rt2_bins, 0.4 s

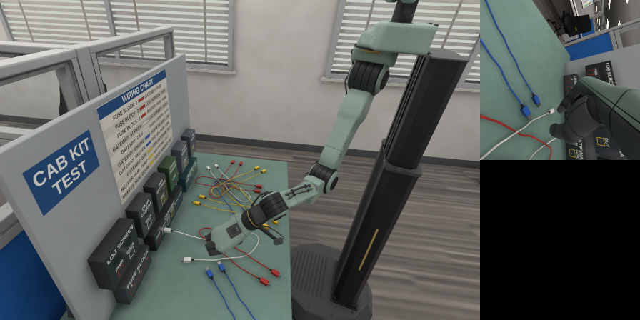R 417 552 101, 50 -28 -82, 48 88 -1, 16, tips 20 32 149, 20 81 150, 8 53 90, -14 48 80. Base. Camera 145 1074 816, 31 -79 -53, -92 -39 4

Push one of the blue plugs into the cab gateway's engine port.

0 113 134 109 129 127 106 219 128 128 128 128 128 128 128 128 128 128 128 128 128 128 128
